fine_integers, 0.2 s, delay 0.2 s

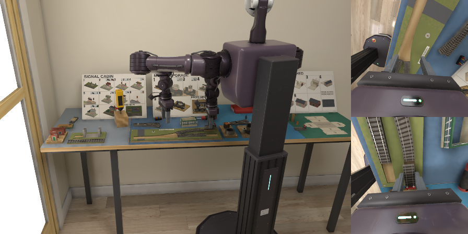R 356 51 46, 0 0 -100, 97 -25 0, 29. L 382 323 115, -1 -1 -100, 100 4 -1, 59. Base. Camera -1077 814 792, 86 -32 -40, -35 -94 1
35584,5106,4579,-24790,-19266,37,2902,38207,32333,11505,-21809,-22606,129,5919,0,0,0

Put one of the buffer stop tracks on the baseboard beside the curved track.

35767,4951,4622,-24802,-19258,37,0,38246,32299,11497,-21806,-22606,134,5919,2,5,-2
